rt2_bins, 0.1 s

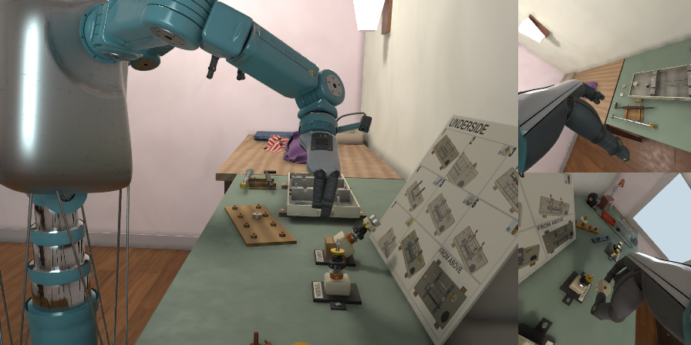R 169 -686 117, 0 1 -100, -77 -64 -1, 13, tips 17 27 106, 18 66 108, 7 44 63. L 464 -91 347, 0 0 -100, -100 0 0, 96, tips 15 12 123, 21 -106 124, 4 -106 125. Base. Camera -416 -1132 332, 69 70 -19, 72 -70 2

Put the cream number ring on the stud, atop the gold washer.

0 126 121 127 128 128 122 255 128 128 128 128 128 128 128 128 128 128 128 128 128 128 128 0 128 128 128 128 128 128 128 128 128 128 128 128
